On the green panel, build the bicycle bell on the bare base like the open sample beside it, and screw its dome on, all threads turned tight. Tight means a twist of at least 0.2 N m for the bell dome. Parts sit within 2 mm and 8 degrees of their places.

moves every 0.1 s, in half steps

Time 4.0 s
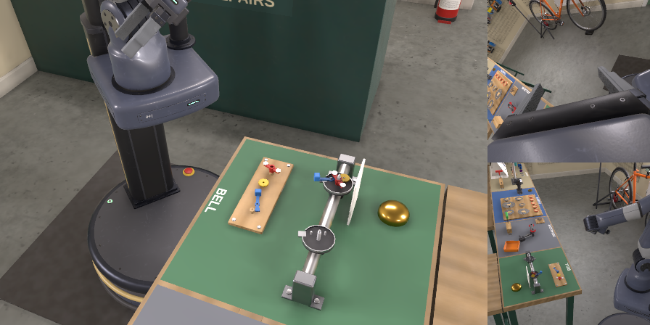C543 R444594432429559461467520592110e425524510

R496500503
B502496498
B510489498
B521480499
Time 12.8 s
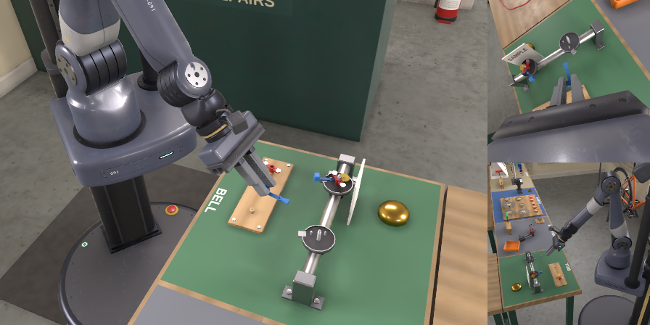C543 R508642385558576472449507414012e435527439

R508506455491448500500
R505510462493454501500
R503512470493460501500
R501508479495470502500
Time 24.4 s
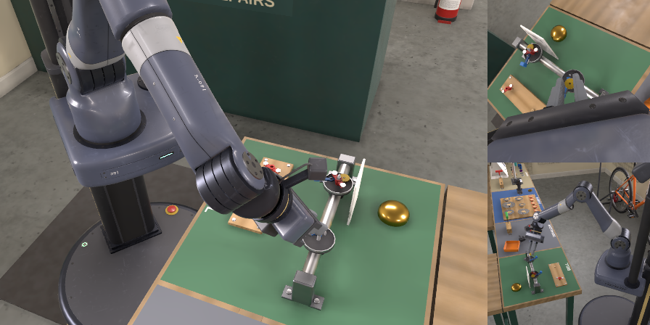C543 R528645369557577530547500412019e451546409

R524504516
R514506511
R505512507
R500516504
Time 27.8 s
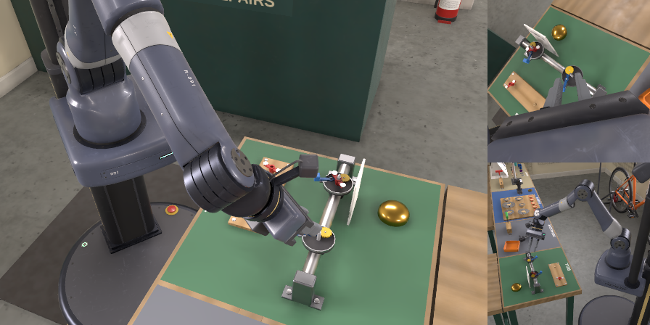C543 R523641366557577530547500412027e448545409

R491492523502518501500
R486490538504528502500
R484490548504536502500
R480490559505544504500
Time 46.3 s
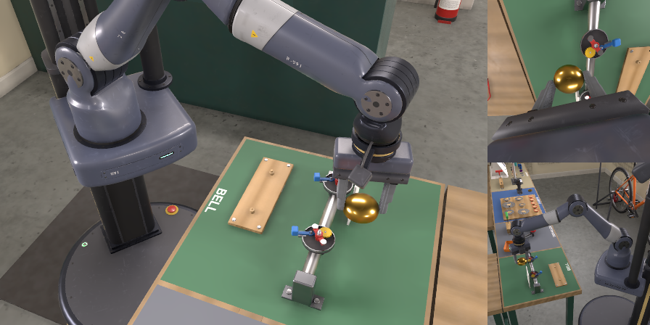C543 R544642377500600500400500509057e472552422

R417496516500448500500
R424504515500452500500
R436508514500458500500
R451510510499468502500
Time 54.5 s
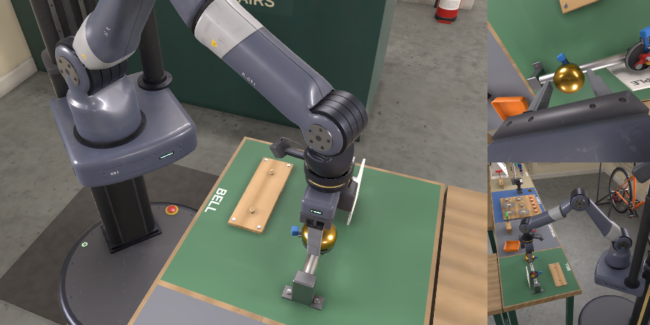C543 R528650368500600500525500597070e466549418

R496500503498390499500
R496500503498390499500
R496500503498388499500
R495500502497388501500
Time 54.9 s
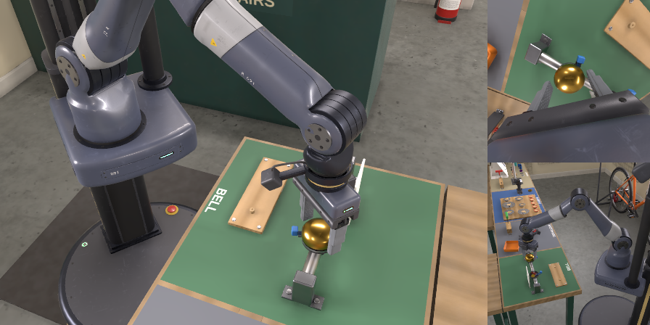C543 R528650368501600500445500583070e465549418

R496500503499390502500
R497500501500388500500
R497502501500414500500
R495500502498460499500
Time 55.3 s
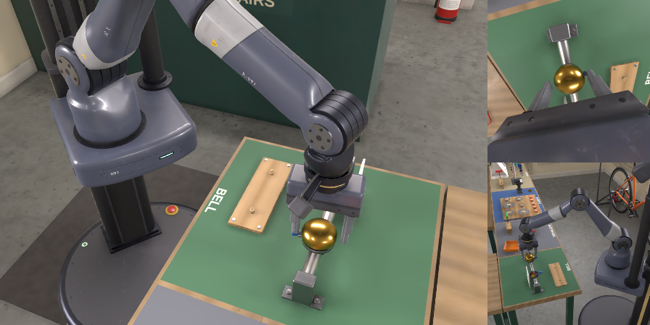C543 R528650368500600500403500523070e466549418

R496500503
hold
hold
R497500501500500500495
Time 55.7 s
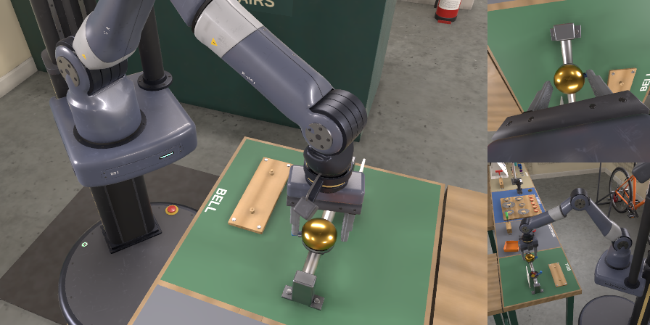C543 R528650368500600500402500518070e465549418

hold
hold
R496500503500500500495
hold
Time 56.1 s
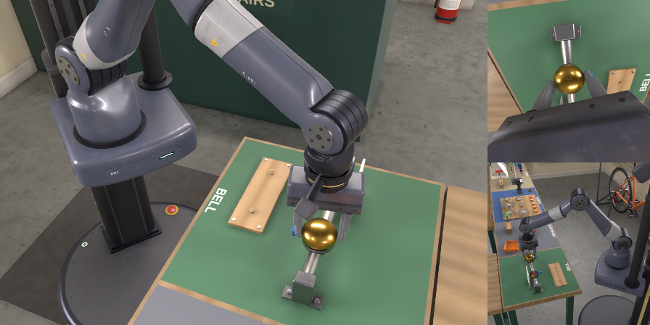C543 R528650368500600500402500518060e466549418

R496500503501500498495
hold
hold
R497500501500526500500
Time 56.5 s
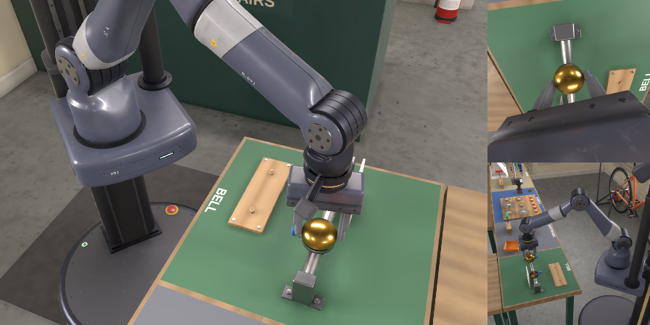C543 R528650368500600500402500520058e465549418

R497500501500570500495
R497500501500600500500
R497500501500610500500
R497500501500610500500
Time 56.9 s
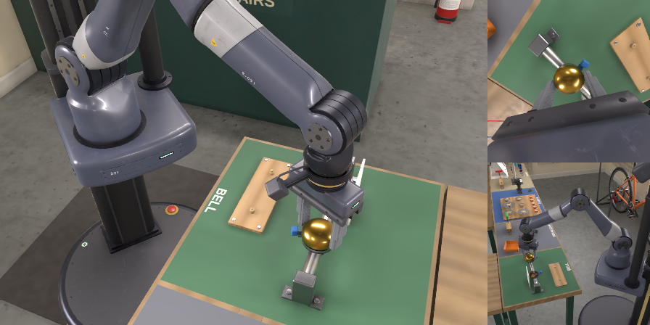C543 R528650369500600500440500580058e466549418

R497500501501612498500
R499500502501614498500
R500500500501612498500
R498500499501612498500
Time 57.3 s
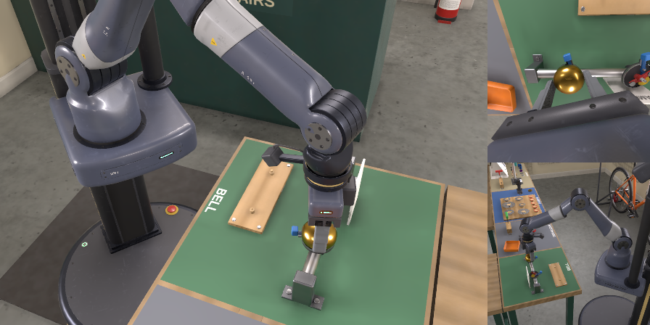C543 R528650369500600500520500598058e465549418

R498500499501612498500
R498500499501612498500
R498500499501612498500
R498500499501612498500
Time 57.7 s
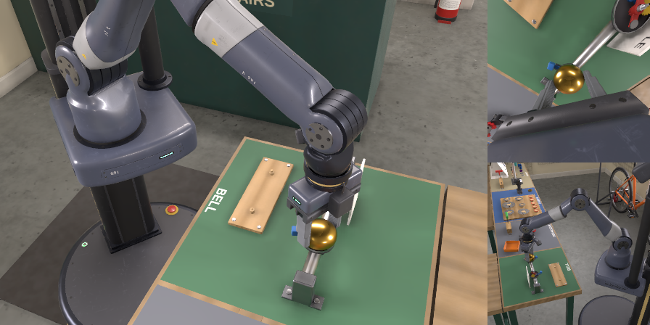C543 R528650369500600500586500550058e466549418

R498500499501612498500
R498500499501610498500
R496500498501612498500
R496500498498614499500
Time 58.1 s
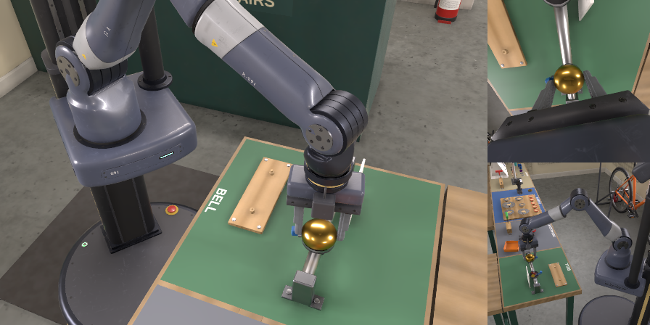C543 R528650369500600501595500469058e466549418

R496500498498612499500
R496500498500610500500
R496500498500610500500
R496500498500612500500
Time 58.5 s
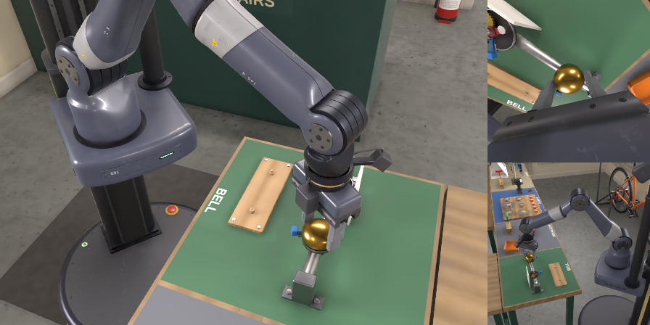C543 R528650369500600500541500409058e466549418

R496500498500612500500
R496500500500610500500
R496500500500612500500
R496500500500586500500
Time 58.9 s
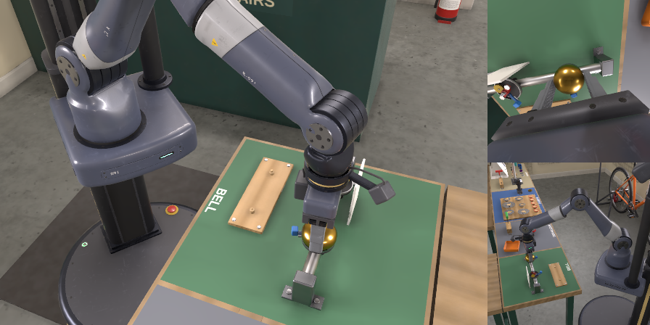C543 R528650369500600500462500408058e466549418

R496500500500544500500
hold
hold
R496500500500498500512
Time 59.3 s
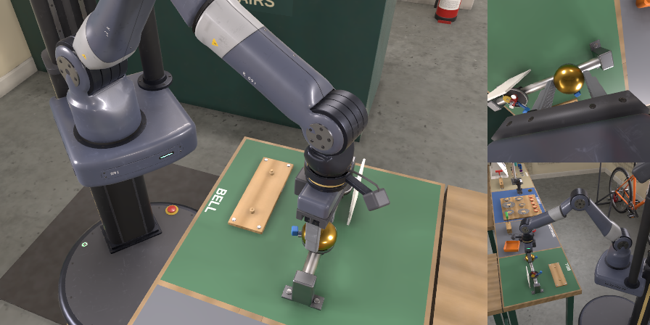C543 R528650369500600500452500412060e466549418

hold
hold
hold
R496500503501492498500
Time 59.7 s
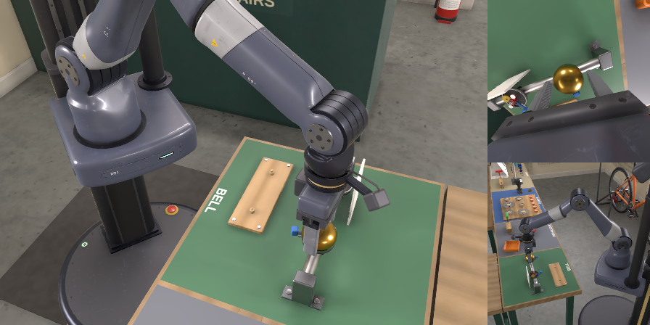C543 R528650368500600500454500411070e466549418

R496500503501454498500
R496500503498412499500
R496500503498392499500
R496500503500392500500
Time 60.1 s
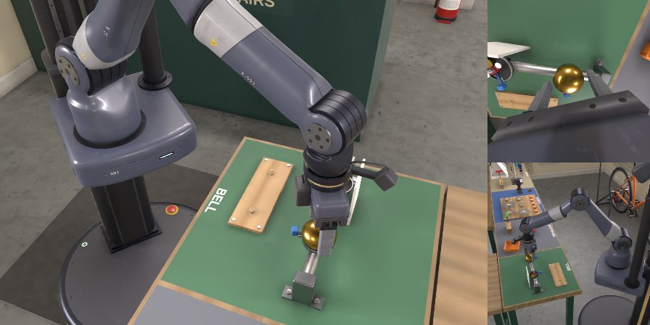C543 R528650369501600500517500401070e465549418

R496500500500390500500
R497500501498390499500
R497500501498388499500
R496500503498390499500
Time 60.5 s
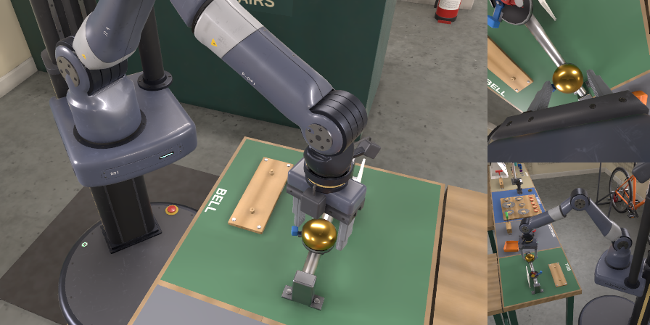C543 R528650368500600500585500447070e466549418

R495500502500390500500
R496500503500392500500
R497500501498392499500
R497500501498388499500
